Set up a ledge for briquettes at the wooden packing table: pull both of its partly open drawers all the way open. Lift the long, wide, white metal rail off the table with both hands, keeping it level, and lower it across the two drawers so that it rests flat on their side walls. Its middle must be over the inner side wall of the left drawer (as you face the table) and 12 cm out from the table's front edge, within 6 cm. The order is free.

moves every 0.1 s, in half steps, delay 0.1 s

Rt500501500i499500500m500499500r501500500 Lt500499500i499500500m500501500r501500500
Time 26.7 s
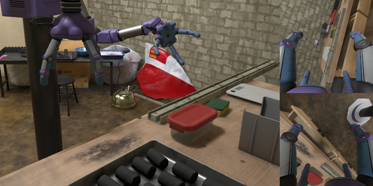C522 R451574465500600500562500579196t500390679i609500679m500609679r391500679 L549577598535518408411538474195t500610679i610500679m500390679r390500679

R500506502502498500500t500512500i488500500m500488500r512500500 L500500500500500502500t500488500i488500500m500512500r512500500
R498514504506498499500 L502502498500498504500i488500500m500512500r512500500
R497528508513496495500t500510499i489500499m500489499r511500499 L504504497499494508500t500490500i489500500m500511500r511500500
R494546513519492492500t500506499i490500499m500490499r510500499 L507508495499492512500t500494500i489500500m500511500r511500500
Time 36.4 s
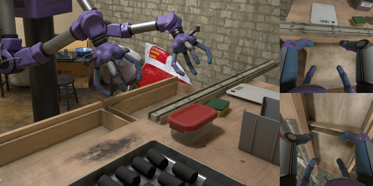C522 R492603517545588483499520598117t500432679i569500679m500569679r433500679 L571601585542569441488440421122t500571679i570500679m500430679r430500679

R601486448500504516500t500502500i497500500m500497500r502500500
R599488445502504516500t500511499i484500498m500484498r516500498
R601490444504504519500t500498500i503500500m500503500r495500500
R595492447504504519500
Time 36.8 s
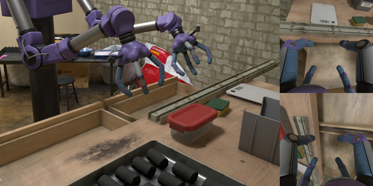C522 R510601507534592484499518598100t500439678i559500678m500559678r442500678 L571601585542569441488440421122t500571679i570500679m500430679r430500679

R582494453504504519500t500495501i508500501m500508501
R573496458506504517500
R565498463506502515500
R554498468505502513500
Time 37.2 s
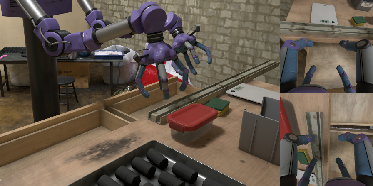C522 R529600497519598488499512599112t500434679i565500679m500565679r434500678 L571601585542569441488440421122t500571679i570500679m500430679r430500679

R548500471503502512500
R545502475503500510500
R539502480503500508500
R526502487501500506500
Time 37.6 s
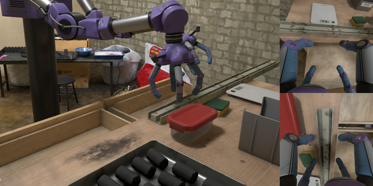C522 R538599491510599492498509600112t500434679i565500679m500565679r434500678 L571601585542569441488440421122t500571679i570500679m500430679r430500679

hold
hold
hold
hold
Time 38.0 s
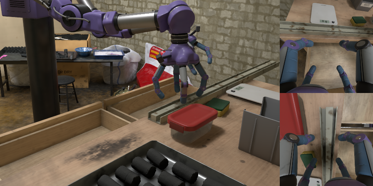C522 R539599491509599492498509600112t500434679i565500679m500565679r434500678 L571601585541569441488440421122t500571679i570500679m500430679r430500679

hold
R500508500
R498518502500502500500t500501500i499500500m500499500r501500500
R498532502t500506499i492500499m500492499r508500499
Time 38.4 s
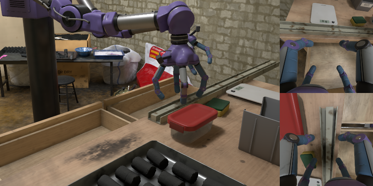C522 R539601491509599491499509600111t500435679i565500679m500565679r434500678 L571601585541569441488440421122t500571679i570500679m500430679r430500679

R500538502t500504500i496500500m500496500r504500500
R500536500t500509498i487500498m500487498r513500498
R500528500t500500501i501500501m500501501r499500501
R500522500
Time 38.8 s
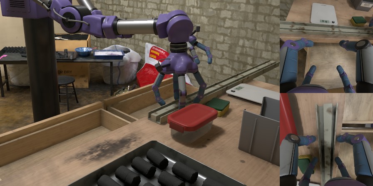C522 R539608491509599491499509600096t500442678i557500678m500557678r443500678 L571601585541569441488440421122t500571679i570500679m500430679r430500679

R500518500t500496501
hold
hold
Rt500506500i494500500m500494500r506500500
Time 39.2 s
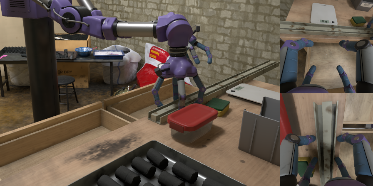C522 R539611491509599491499509600104t500438679i561500679m500561679r438500679 L571601585541569441488440421122t500571679i570500679m500430679r430500679

Rt500512500i488500500m500488500r512500500
Rt500512500i488500500m500488500r512500500
Rt500512500i487500500m500487500r512500500
Rt500505498i492500498m500492498r507500498
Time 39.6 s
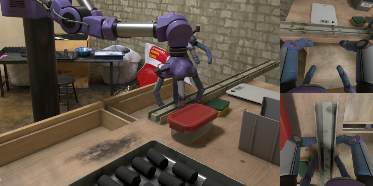C522 R539611491509599491499509600085t500448680i552501680m501553680r448500680 L571601585541569441488440421122t500571679i570500679m500430679r430500679

Rt500516494i476499491m499475491r523501492
Rt500527488i461498482m498461482r537501483
Rt500531487i459496480m496458480r540503481
R500498500i462492482m492463482r536506483
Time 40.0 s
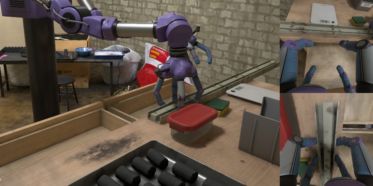C522 R539611491508599492499509600075t500451678i546506677m507545677r456495677 L571601585541569441488440421122t500571679i570500679m500430679r430500679

R495498493i464488483m488465484r531510486
R482498484i464486483r531511485 L500500498
R462498465500500500500i465484483m487465483r531512485 L502500498
R446500449500498500500 L502500496
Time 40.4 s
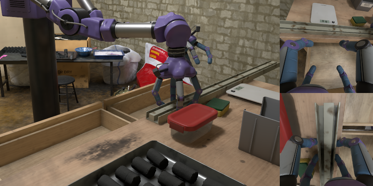C522 R535611488508599492498509600073t500452677i545508677m506545677r457494676 L571601585541569440488440421122t500571679i570500679m500430679r430500679

R431500435i465481483m487465483r532514485 L502500496
R424500430500496498500i465480483m486465484r532516485 L503502494
R420500426 L505502495
R420500426500496500500i465478482m485465483r532518484 L505502493
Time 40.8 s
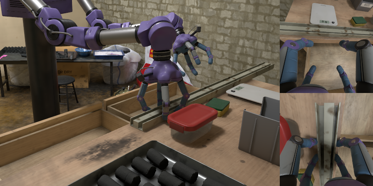C522 R522611475509599491497509600073t500452677i545508677m506545677r457494676 L572602584541569440488439421122t500571679i570500679m500430679r430500679

R420498424500494502500i465477482 L505500493
R420498424i465475482m484465483r533520483 L503502492
R423498422502496500500 L505500493
R423500422500494500500i465473482m483465483r533522483 L505500491
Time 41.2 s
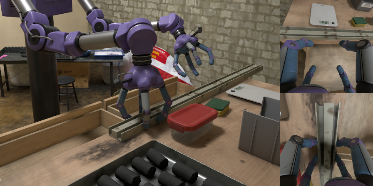C522 R504611458509599492494508599073t500452677i545507677m506545677r456494676 L573602582541569440487440421122t500571679i570500679m500430679r430500679

R423500422i465472482 L507500491
R424498424500496500500t501528488m482465483r533524483 L505502491
R425500422500494500500 L507502489
R425500420t501528488m481465483r533525482 L508504487
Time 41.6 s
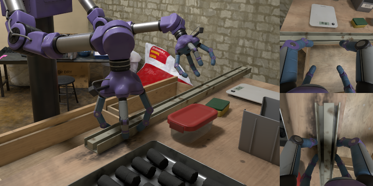C522 R488611441509599492492509599073t500452677i545507677m506545677r456495677 L575602580541569440488439421122t500571679i570500679m500430679r430500679

R423498420500496500500t501527489 L507502489
R423500420500496500500m480464482r533526481 L507502489
R425500420500494500500 L508502487
R427500421t501526489m479464482 L510502487
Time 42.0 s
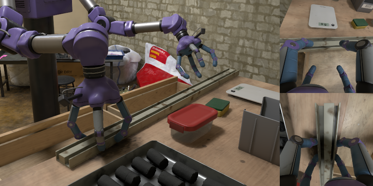C522 R474611427510599493490508599074t500453677i545508677m506546677r456495677 L576603578541569440488439421122t500571679i570500679m500430679r430500679

R432500427500496500500 L510502487
R441500439t501526488i466471481m478464481 L507502489
R459500457498496500500 L505502493
R475500473t501520492i472479487m485469486r528518487 L504500497
